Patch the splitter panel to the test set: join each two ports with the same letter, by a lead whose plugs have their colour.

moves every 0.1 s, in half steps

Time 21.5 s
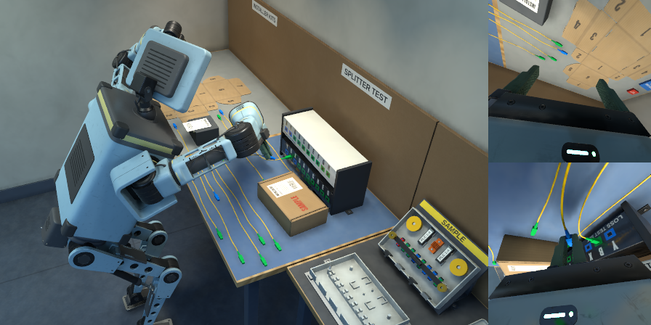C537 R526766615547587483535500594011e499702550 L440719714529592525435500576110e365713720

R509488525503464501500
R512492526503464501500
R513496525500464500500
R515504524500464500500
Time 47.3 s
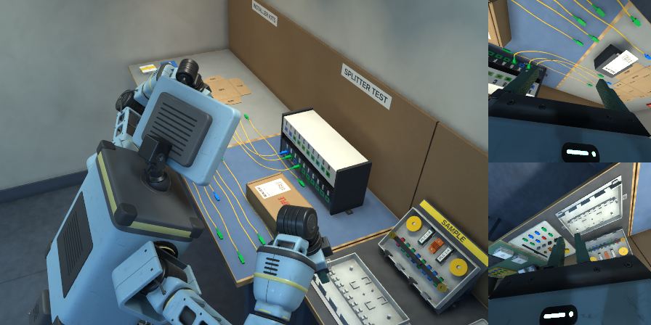C537 R550720426538592505489499599019e502711366 L466719619529592525435500576110e391713626

hold
hold
L502512503500496500460
L504528509500490500460
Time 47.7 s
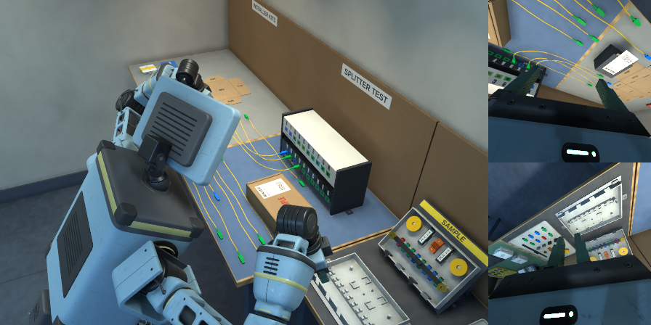C537 R550720427538592505489499599019e502711366 L467720620529592525434500576102e391714626

L506542513502480499460
L507548515502468499460
L508554516502464499460
L509556518502462499460
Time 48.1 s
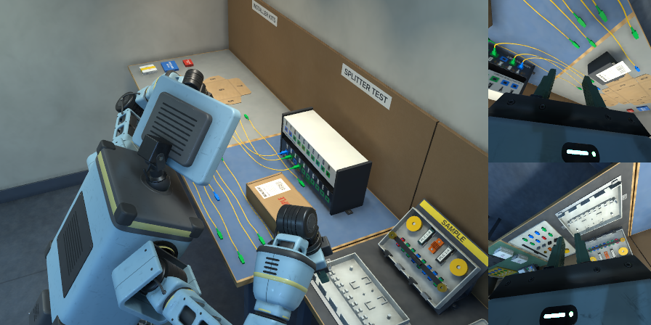C537 R550720427538592505489499599019e502711366 L468730623524592532420500560044e390716626

L507556519502462499500
L508556516502462499500
L508556516502462499500
L508554516503464498500
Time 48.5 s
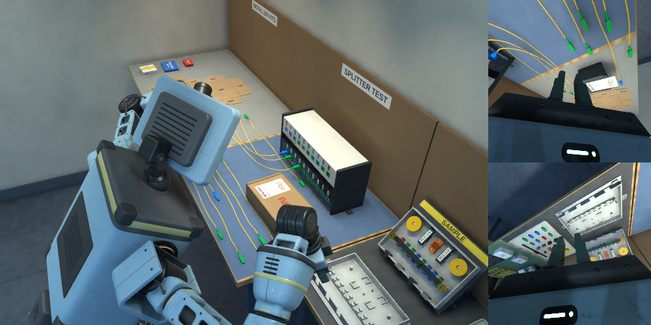C537 R550719427538592505489499599019e502711366 L470742627514591538406500535019e393719627

L509554518503464498500
L507556519503462501500e517504501
L507556519503462501500
L508554516502462499500
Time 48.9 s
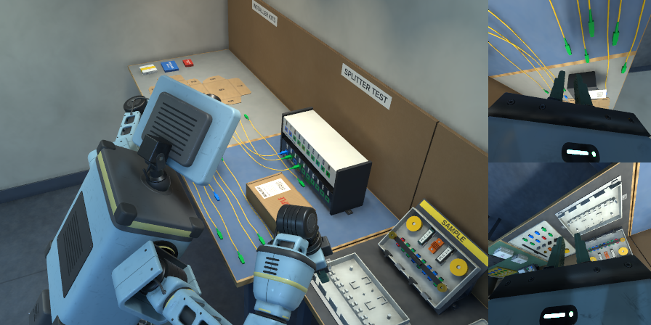C537 R550719427538592505489499599019e502711366 L471753630504590543401500511019e397721627

L508556516502464499500
L508556516503464501500
L508554516503462501500
L508552516503464501500
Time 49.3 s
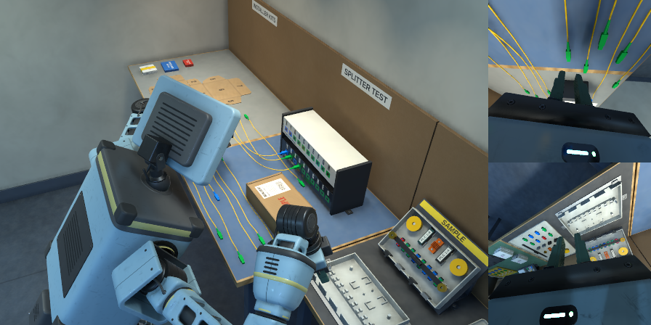C537 R550719427538592505489499599019e502711366 L473765634492590544401500483019e403724627

L507548515503470501500
L505538511500476500500
L503526508500486500500
L503516505
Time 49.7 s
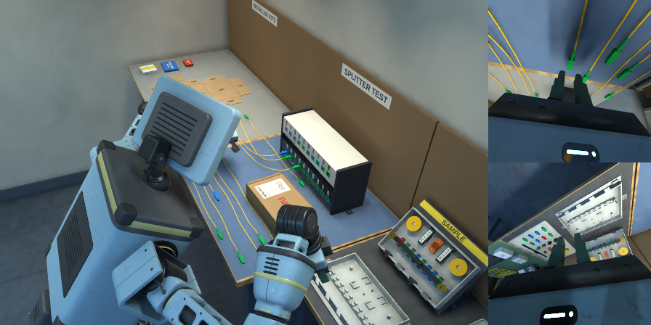C537 R550720427538592505489499599019e502711366 L475775637482589542408500462019e408726627

hold
L500502500
hold
hold
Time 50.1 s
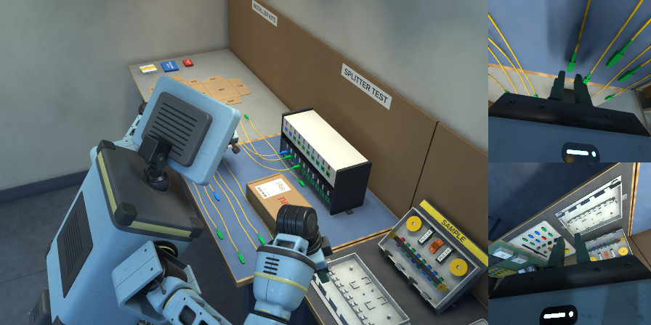C537 R550719427538592505489499599019e502711366 L475776637482589542408500462019e408727627

L500510500
L499520498
L501528497
L501530497499498498500
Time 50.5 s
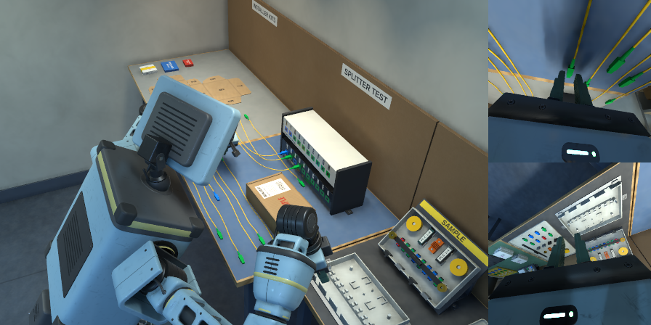C537 R550719427538592505489499599019e502711366 L475780637482589542408500462019e408728627

L499526498
L500518500500500500500
L500512500
L500506500
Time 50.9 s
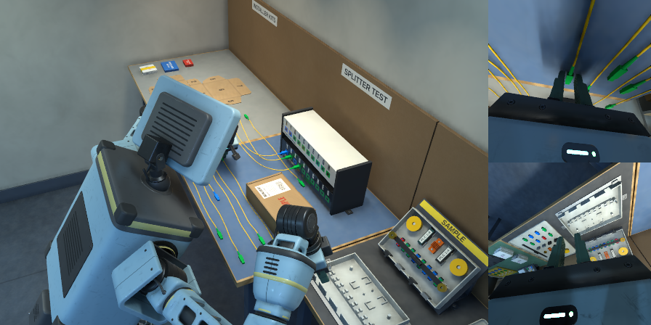C537 R550719426538592505489499599019e502711366 L475784637482589542408500461019e409729627

hold
L500504500500500500481
hold
hold
hold
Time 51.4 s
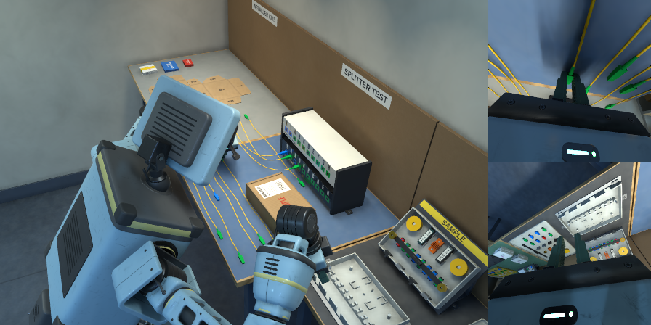C537 R550720426538592505489499599019e502711366 L475784637482589542408500461011e409729627

hold
hold
L499484498
L501460494500502500500
L508432483500510500500e500472500
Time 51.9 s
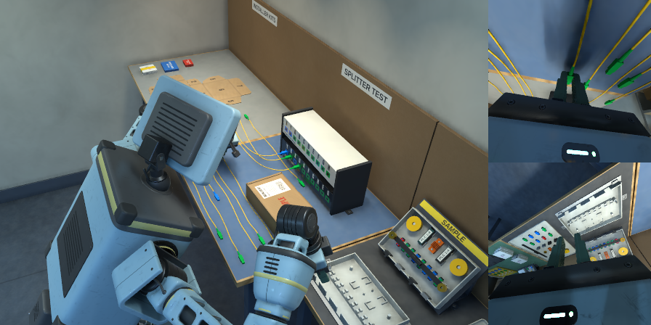C537 R550720427538592505489499599019e502711366 L475780636483589542408500462011e408728627

L513418468500520500500
L521420451500530500500
L527434438498536501500
Re501500502 L532446427498536501500e527468494
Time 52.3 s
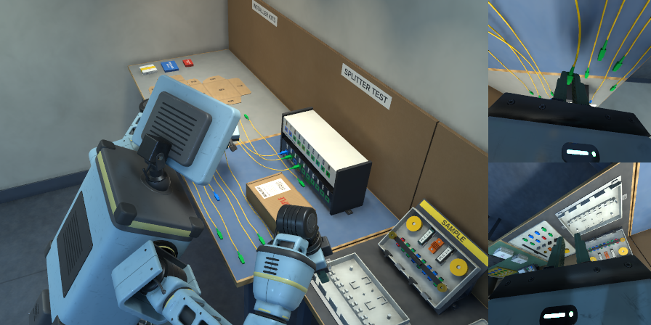C537 R550720427538592505489499599019e502711365 L480762624493589545401500485011e411722627

L533456422500536500500e530458491
L535464418500538500500e533454488
L536472415500538500500e541464486
L538480414499536498500e542472485
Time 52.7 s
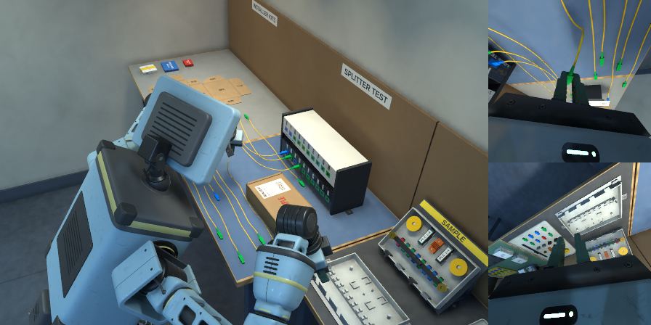C537 R550719427538592505489499599019e502711366 L487755606506589545401500513011e418713624

L537486412497536499500
L537486412498538501500
L538488411500538500500
L538492411500536500500
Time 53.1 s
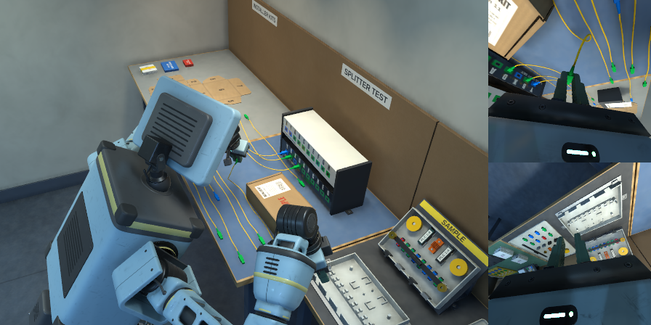C537 R550719427538592505489499599019e502711366 L495752587518589542408500540011e429710620

L539492413500536500500
L542494414499538498500e553484468
L545496414497538499500
L547498418500536500500
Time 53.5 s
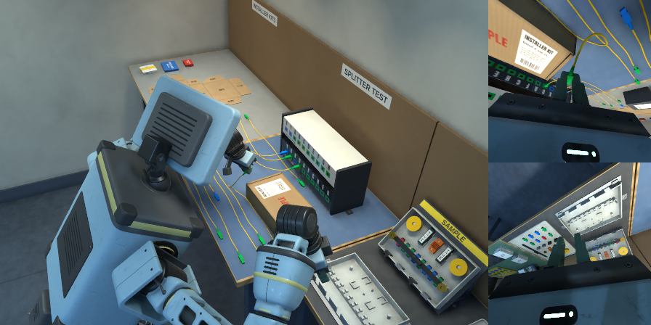C537 R550719427538592505489499599019e502711366 L504751569528589535423500564011e442707613

L555502422500536500500
L569504441499538498500
L579508468499538498500
L585510503499538498500
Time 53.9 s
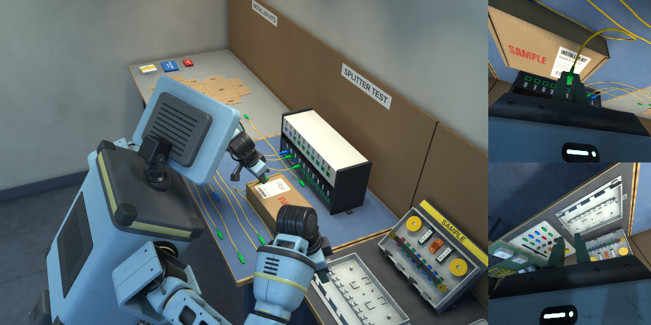C537 R550720427538592505489499599019e502711366 L520752558537589525444500583011e452708606

L584510532499536498500
L584510553500528500500
L587508561500518500500
L590508559501510497500
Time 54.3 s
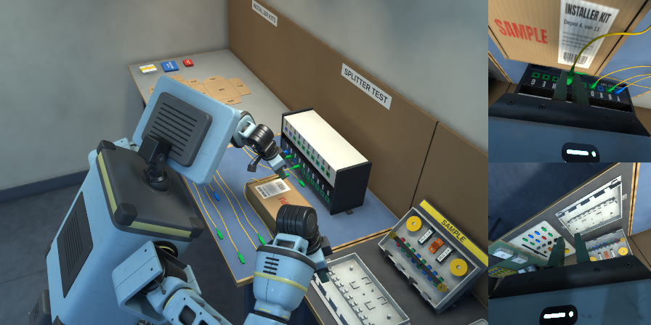C537 R550719427538592505489499599019e502711366 L539754568540590517460501592011e454713605

L591512556
L585528548
L575546540
L548562526
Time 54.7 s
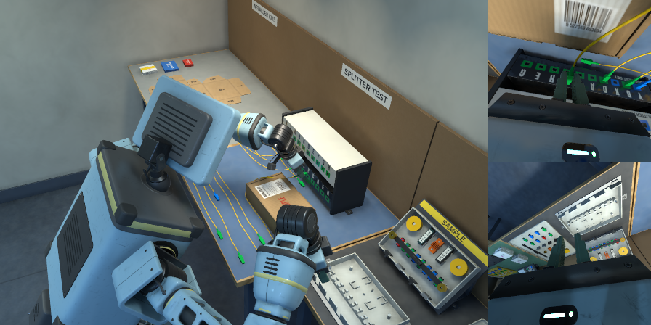C537 R550720427538592505489499599019e502711366 L556761577541589517461501592011e462717599

L521566515
L507556507
L502540503
L498524501
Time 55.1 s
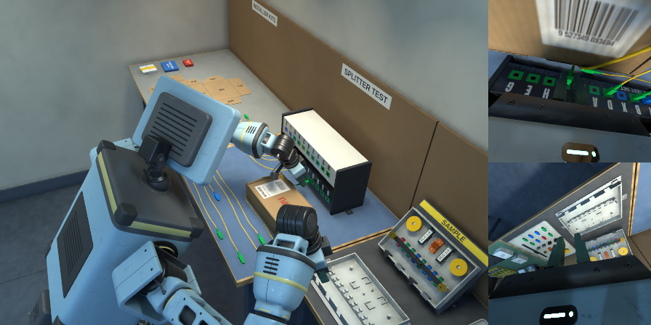C537 R550719427538592505489499599019e502711366 L557772578542589517461501592011e463723598

L498512501
hold
hold
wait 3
L507500500
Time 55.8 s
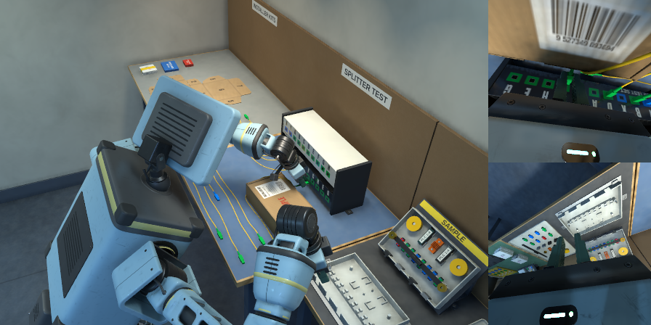C537 R550719427538592505489499599019e502711366 L557773578542589517461501592011e463724598

L514498500501500502500
L513498499
L510498501
L511500502
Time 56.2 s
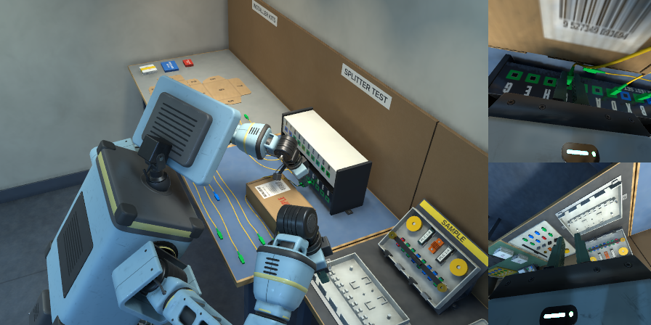C537 R550720427538592505489499599019e502711366 L560772578541590518461500592011e465724596

L512500504
L512500504
L509500504
hold
